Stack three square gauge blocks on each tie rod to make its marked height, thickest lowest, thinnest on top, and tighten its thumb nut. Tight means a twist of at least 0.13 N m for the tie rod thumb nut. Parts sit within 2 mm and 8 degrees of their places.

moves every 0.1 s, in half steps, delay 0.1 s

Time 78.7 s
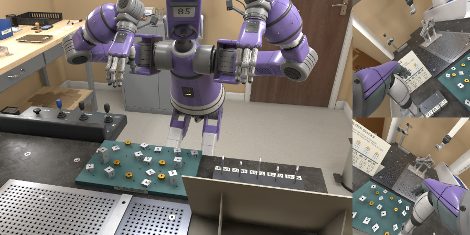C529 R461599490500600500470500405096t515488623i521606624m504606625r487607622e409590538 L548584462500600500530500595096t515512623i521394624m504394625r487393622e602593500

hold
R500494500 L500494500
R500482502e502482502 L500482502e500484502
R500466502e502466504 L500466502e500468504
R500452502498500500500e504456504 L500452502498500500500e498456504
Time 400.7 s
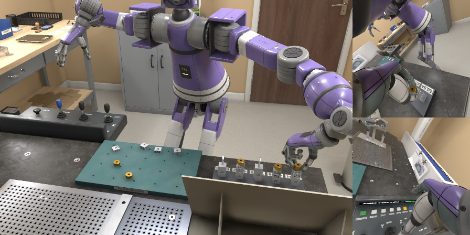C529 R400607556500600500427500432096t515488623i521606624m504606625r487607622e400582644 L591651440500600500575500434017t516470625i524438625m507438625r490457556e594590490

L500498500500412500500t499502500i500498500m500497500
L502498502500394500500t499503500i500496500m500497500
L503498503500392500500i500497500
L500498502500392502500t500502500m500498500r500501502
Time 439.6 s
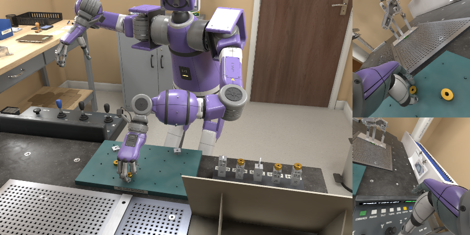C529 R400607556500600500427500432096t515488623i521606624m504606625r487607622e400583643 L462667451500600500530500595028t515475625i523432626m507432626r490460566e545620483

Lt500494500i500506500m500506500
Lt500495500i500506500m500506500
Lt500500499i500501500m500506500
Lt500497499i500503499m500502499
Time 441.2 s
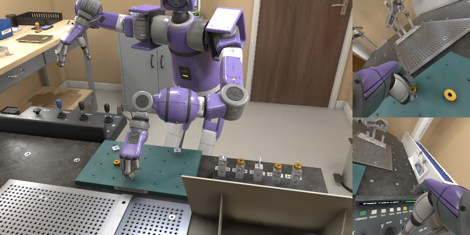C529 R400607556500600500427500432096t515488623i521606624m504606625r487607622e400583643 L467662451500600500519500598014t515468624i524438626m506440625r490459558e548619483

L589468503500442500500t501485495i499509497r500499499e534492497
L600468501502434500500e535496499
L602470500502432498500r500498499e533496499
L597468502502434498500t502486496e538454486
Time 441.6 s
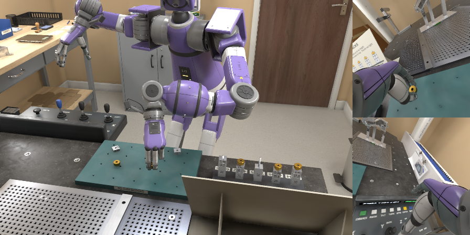C529 R400607556500600500427500432096t515488623i521606624m504606625r487607622e400584643 L486655452499600500475500597014t515468624i525439625m506440625r490458556e556618482

L597468502502434498500e546400474
L600468501500434498500e548382477
L605466502502432498500e551392489
L603466502502432500500e547410500
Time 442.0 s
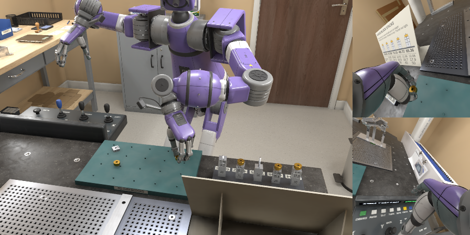C529 R400607556500600500427500432096t515488623i521606624m504606625r487607622e400583643 L508649452499600499432500573014t515468624i525439625m506440625r490457556e567596478

L598468501502434500500e547424508
L592472501502438500500e546438513
L580476501502446500500e538452514
L562486501502458498500e529474512
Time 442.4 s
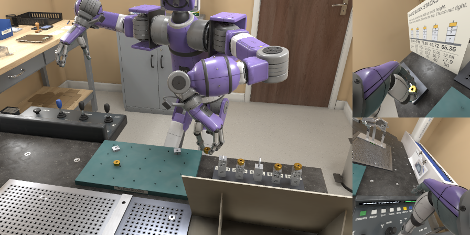C529 R400608556500600500427500432096t515488623i521606624m504606625r487607622e400583643 L529642452499600499406499534014t515468624i525439625m506440625r490457556e577583480

L545496501502470498500e518486508
L525506501502484500500e509494504
L510506498500492500500e502494502
L504506499
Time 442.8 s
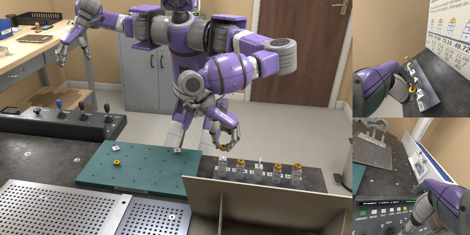C529 R400607556500600500427500432096t515488623i521606624m504606625r487607622e400583643 L537642452499600500401499515014t515468624i525439625m506440625r490457556e580581482

hold
hold
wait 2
L500502502
L500508502
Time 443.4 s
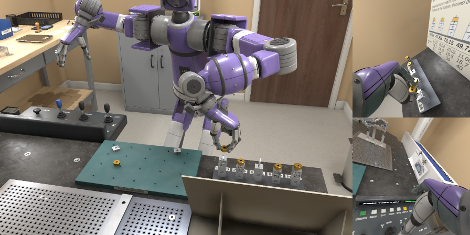C529 R400607556500600500427500432096t515488623i521606624m504606625r487607622e400583643 L537642452500600500401500515014t515468624i525439625m506440625r490457556e580581482

L498510500e496492499
L498510500e496490499
L498510500e496494499
L498512500e493498497
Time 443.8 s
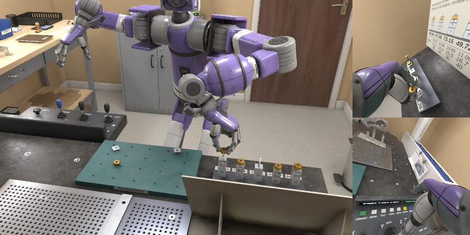C529 R400607556500600500427500432096t515488623i521606624m504606625r487607622e400583643 L537645453500600500401500515014t515468624i525439625m506440625r490457556e579580481

L498512500
L500510500
L500510500
L500512500
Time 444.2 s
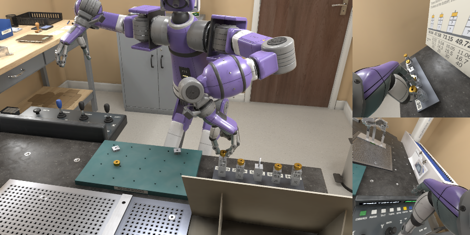C529 R400607556500600500427500432096t515488623i521606624m504606625r487607622e400584643 L537647453500600500401500515014t515468624i525439625m506440625r490457556e578580481

L500512500
L500508500
L500498500
hold
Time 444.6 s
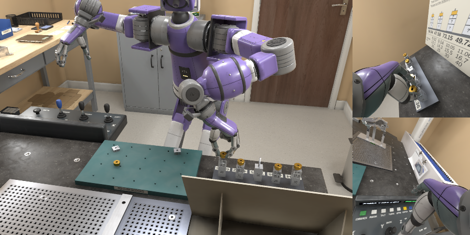C529 R400607556500600500427500432096t515488623i521606624m504606625r487607622e400584643 L537648452500600499401500515014t515468624i525439625m506440625r490457556e578580481

hold
hold
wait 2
L500500500500514500500
L500500502500532500500
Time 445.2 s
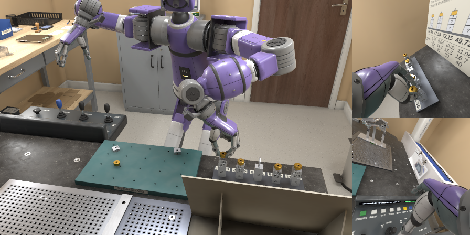C529 R400607556500600500427500432096t515488623i521606624m504606625r487607622e400584643 L537648452500600500401500516014t515468624i525439625m506440625r490457556e579580481

L502500502500562500500
L502500500500588500500i497509497
L502500500500602500500e572500540
L502500502500604502500
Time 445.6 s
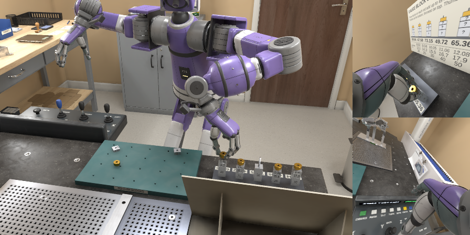C529 R400607556500600500427500432096t515488623i521606624m504606625r487607622e400583643 L537648452500600500423500564013t516468624i524439625m506440625r490457556e590581487

L502502502500602502500
L502502502500602500500
L502500502500602500500
L502502500500602502500
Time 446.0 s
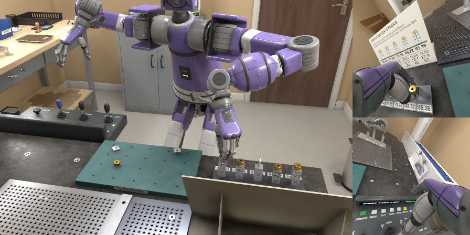C529 R400607556500600500427500432096t515488623i521606624m504606625r487607622e400583643 L537648452500600501491499600013t517467624i523438626m506440625r490457556e608586502

L502502500500596502500t498486496
L502502502500588502500
L502502502500582502500
L502502500502582502500
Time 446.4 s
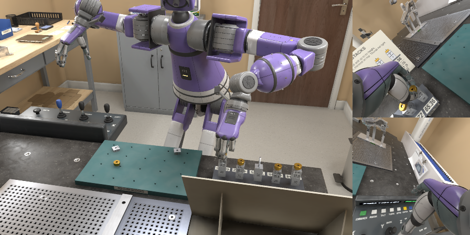C529 R400607556500600500427500432096t515488623i521606624m504606625r487607622e400583643 L537648452501600500559499581013t516467624i523438626m506439625r490457556e615589511

L502502500502580502500
L502502500502582502500
L502502498500580502500
L502502498500586502500
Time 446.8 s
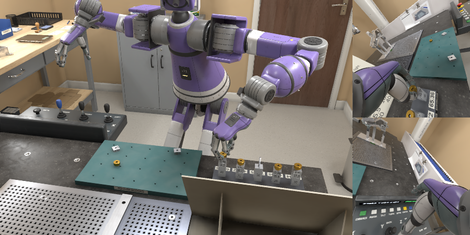C529 R400607556500600500427500432096t515488623i521606624m504606625r487607622e400583643 L537648452501600500595499532013t515467624i523438626m506439625r490457556e612587507

Re502500500 L500502498502596500500e448478440
L500502498502600500500
L500500498502602500500e426480430
L500502500502606500500
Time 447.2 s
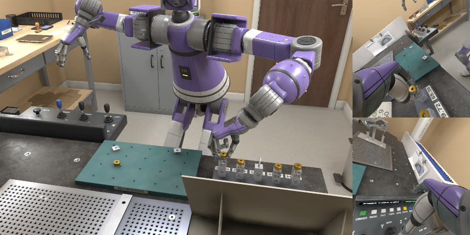C529 R400607556500600500427500432096t515488623i521606624m504606625r487607622e400584643 L537648452500600499592500461013t515467624i523438626m506439625r490457556e600583494

L500500500502606498500
L498500500502604498500e416490451
L498502500502604498500
L498502500500602500500e427492467
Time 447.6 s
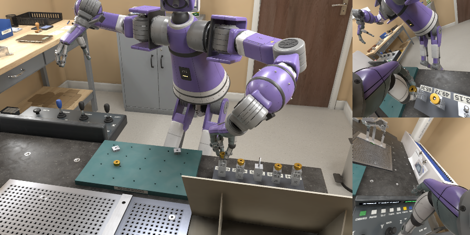C529 R400607556500600500427500432096t515488623i521606624m504606625r487607622e399584643 L537648452500600500536500407014t515467625i523438625m506439625r490457556e582582482

L498500500500602500500
L498500500500578498500
L498500500500536498500
L500500500
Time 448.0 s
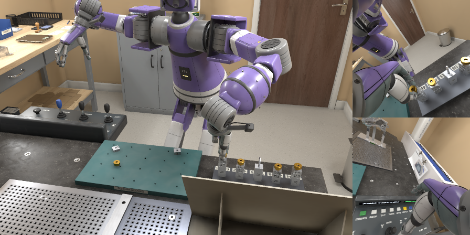C529 R400607556500600500427500432096t515488623i521606624m504606625r487607622e399584643 L537648452500600500473500404014t515467625i523438625m506440625r490457556e573581479

hold
hold
Lt499493498i500505499m500503499
L500500500500498500500t500501500i500501500m500501500
L500500500500494500500i500499500m500499500
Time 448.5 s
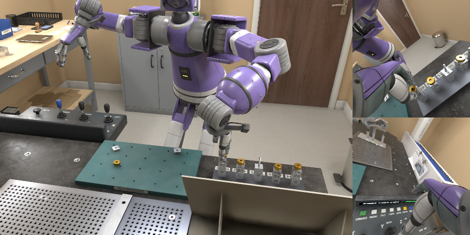C529 R400607556500600500427500432096t515488623i521606624m504606625r487607622e399584643 L537648452500600500472500404014t515468625i524438626m506439626r490457556e573581479

L500500500500486500500t500501500i499498500m500498500
L500502500500452500500t500501500i499498500m500497500e520498508
L500502500500414500500t500502500i500497500m500497500
L502500500500396500500t500506500i500495500m500495500r500502504
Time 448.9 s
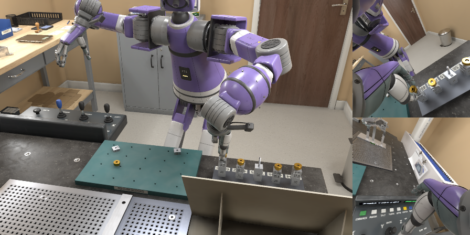C529 R400608556500600500427500432096t515488623i521606624m504606625r487607622e399584643 L536648452501600499499499400019t515470625i523436626m506437626r490457556e578581481

L502500500500396502500i501497500r500503506e570504532
L502498500500396502500t500503500r500503507
L500498500500392502500r500501506
L500500500498394502500r500500504
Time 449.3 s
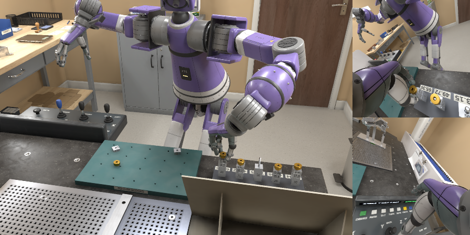C529 R400607556500600500427500432096t515488623i521606624m504606625r487607622e400584643 L537648452501600500570499429028t515475625i524432626m506433626r490460562e594583490

L502500500498392500500r500500503
L500498502500394500500
L498498500500398502500
L500500500498408502500
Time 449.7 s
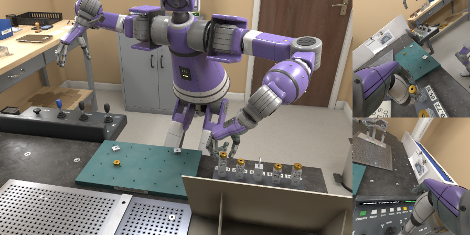C529 R400607556500600500427500432096t515488623i521606624m504606625r487607622e400584643 L537648452502600501600498501028t515475625i524432626m506432626r490460566e610587503

L500500500498414502500
L498498502498418500500
L498498502498418500500
L498500500498418500500
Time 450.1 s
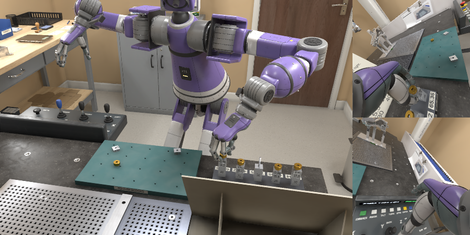C529 R400607556500600500427500432096t515488623i521606624m504606625r487607622e399584643 L537648452501600501579499561028t515475625i524432626m506432626r490460566e615589510

L500500498500416500500
L500498498498412500500
L500498498498406500500
L500500498500400500500e447478434
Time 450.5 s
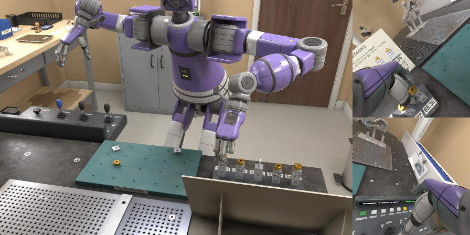C529 R400607556500600500427500432096t515488623i521606624m504606625r487607622e399584643 L537648452500600500526500597028t515475625i524432626m506432626r490460566e611588505

L500500498500394500500
L500500498500394498500e418472424
L500502502502394498500e407472428
L500498500501394496500
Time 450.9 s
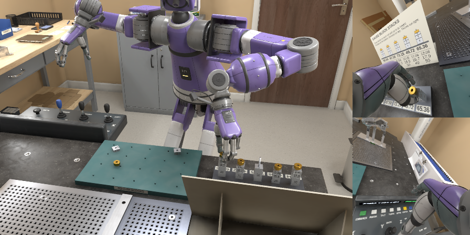C529 R400607556500600500427500432096t515488623i521606624m504606625r487607622e399584643 L537648452498600500449499586028t515475625i524432626m506432626r490460566e594582489

L500500500502394498500e418488452
L500502502502392498500
L500498502502414498500
L498500502502456498500
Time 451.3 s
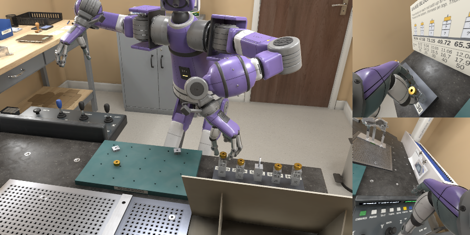C529 R400607556500600500427500432096t515488623i521606624m504606625r487607622e400584643 L537648452499600499403500525028t515475625i524432626m506432626r490460566e579582482

L498500500502490500500
L500500500
hold
Lt500493500i500507500m500506500
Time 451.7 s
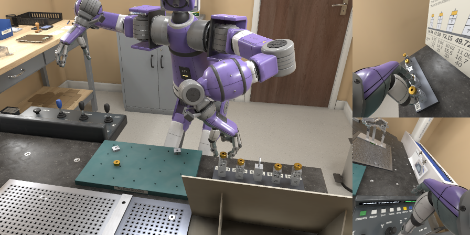C529 R400607556500600500427500432096t515488623i521606624m504606625r487607622e400584643 L537648452500600500401500514028t515475625i524432626m506432626r490460566e579582481

hold
L500500502500502500500t500493499i500507499m500506499
L500500502500506500500t500498499i500507499m500506499
L502500500500506500500i500506499m500501499
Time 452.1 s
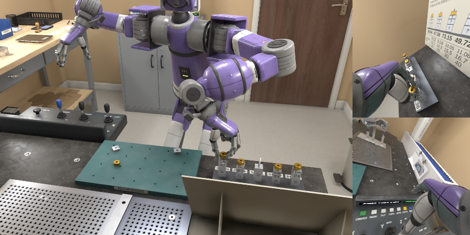C529 R400607556500600500427500432096t515488623i521606624m504606625r487607622e400584643 L537648452500600500401500516016t515470625i524440625m506438626r490460566e579582481

L502500502500506500500t500493498i499502499m500502499
L500500502500526500500t501486496i499503498m500503498r500500497e511490506
L500500500500566500500t501484496i499504498m500505498
L502498500500594500500t501484496i499506498m500506498r500500497
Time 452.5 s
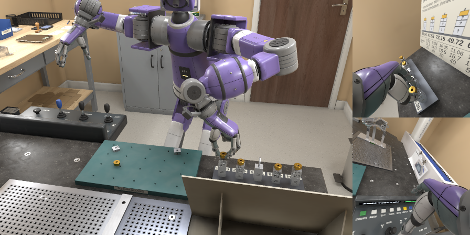C529 R400608556500600500427500432096t515488623i521606624m504606625r487607622e400584643 L537648452500600500409500541014t516469624i524440625m506439625r490460564e583581483

L502498500500602500500r500500497
L502500500500604500500e583506552
L502500500500604500500t500485495r500500497
L502500500500604500500
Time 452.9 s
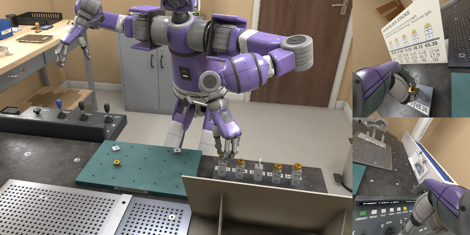C529 R400607556500600500427500432096t515488623i521606624m504606625r487607622e399584643 L537648452500600501465499594014t516469625i524440625m507439625r490460561e600583494

L502500500500606502500i498507498r500499497
L502500500498602502500
L502500500498594502500
L502500500500588502500t499486496r500499498
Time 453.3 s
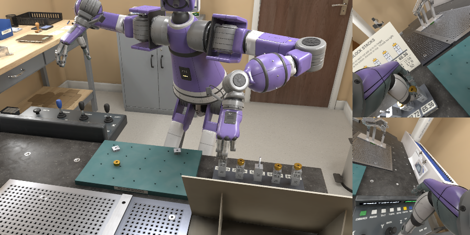C529 R400607556500600500427500432096t515488623i521606624m504606625r487607622e400584643 L537648452501600501539499592014t516468624i524439625m507439625r490459558e613588508

L502500500500586502500
L502500500500582502500
L502500498500582502500m499507497r500499499
L502500498500582500500
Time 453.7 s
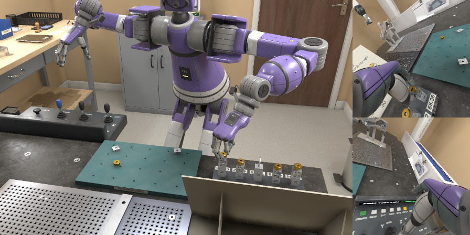C529 R400607556500600500427500432096t515488623i521606624m504606625r487607622e399584643 L537648452501600501586499550014t515468624i524440625m506439625r490458556e614589510

L502500498500580500500
L502500498500588502500e465482452
L502500498502596502500
L501500496502602500500e434476430
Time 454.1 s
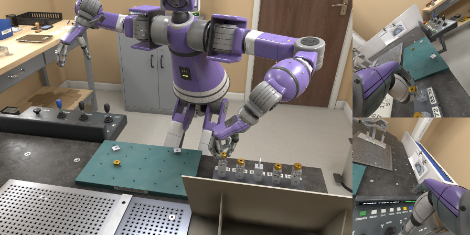C529 R400607556500600500427500432096t515488623i521606624m504606625r487607622e400583643 L537648452501600500599499486013t515467624i524439626m506438625r490457556e607585500

L500500498500604500500
L500500498500606500500
L500500498502606500500e414492441
L500500498502606500500
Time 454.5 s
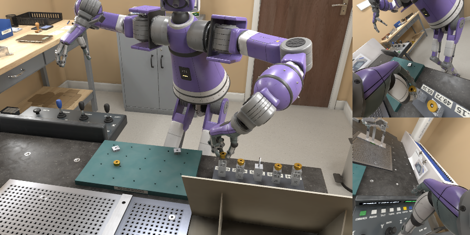C529 R400607556500600500427500432096t515488623i521606624m504606625r487607622e399584643 L537648452500600500560500420013t515467624i524439626m506438625r490457556e590583487

L498500498500606498500e420490460
L498500500500606498500
L500500500500606498500e440490476
L500500498502572498500
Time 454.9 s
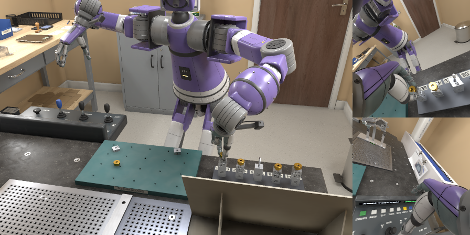C529 R400607556500600500427500432096t515488623i521606624m504606625r487607622e399584643 L537648452499600499485499401013t515468624i523440625m506439625r490457556e576581480

L498500500502532498500
L500500500
hold
Lt500488497m500506498
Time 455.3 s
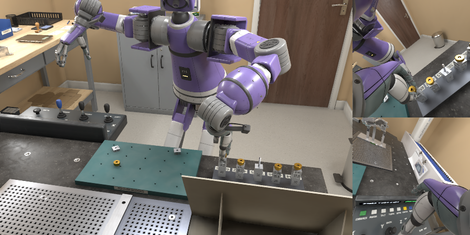C529 R400607556500600500427500432096t515488623i521606624m504606625r487607622e399584643 L537648452500600500471500404013t515468624i523440625m506439625r490457556e573581479

Lt500495499i500503499m500503499
L500500500500498500500t501500500i500499500m500499500
L500500500500496500500t500501500
L500500500500492500500t500501500i500498500m500498500
L500500500500462500500t500502500i500498500m500498500
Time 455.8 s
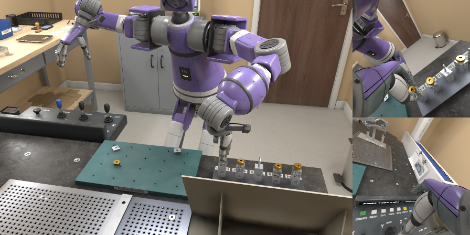C529 R400607556500600500427500432096t515488623i521606624m504606625r487607622e399584643 L537648452500600500474500403017t515470625i524438626m506437625r490457556e574581479

L500500500500422500500t500504500i500496500m500496500e538504514
L500500500500400500500t500505500i500494500m500496500r500502504
L500498500500396500500i500496500r500503506
L500498500500392502500t500501500r500502508e581502542
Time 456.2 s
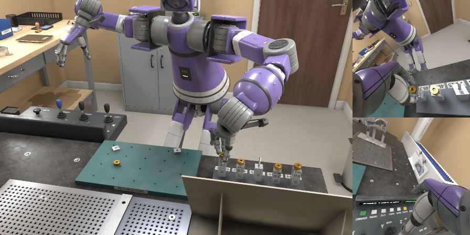C529 R400607556500600500427500432096t515488623i521606624m504606625r487607622e399584643 L537648452501600500540500409027t514474625i524433626m506433625r490459559e584583484

L500500500498394502500m501499500
L500500502498396500500r500500504
L500498502500394500500
L500498500500396502500r500500502
